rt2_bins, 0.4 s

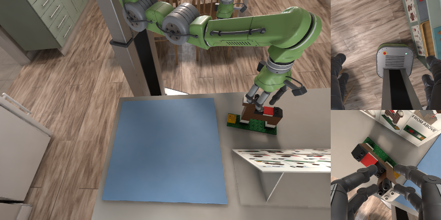R 613 -317 1051, 6 -2 -100, -60 -80 -2, 27, tips 18 -21 147, 18 21 147, -18 21 144, -18 -21 145. L 370 118 987, 0 0 -100, 0 -100 0, 126, tips 18 74 147, 18 -74 147, -18 -74 147, -18 74 147. Base. Camera 526 -744 1565, -33 46 -83, 90 42 -13

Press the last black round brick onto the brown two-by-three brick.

0 129 128 130 128 128 128 201 128 128 128 128 128 128 128 129 129 128 128 129 128 128 128 128 128 128 0 128 128 128 128 128 128 128 128 128 128 128 128 128 128 128
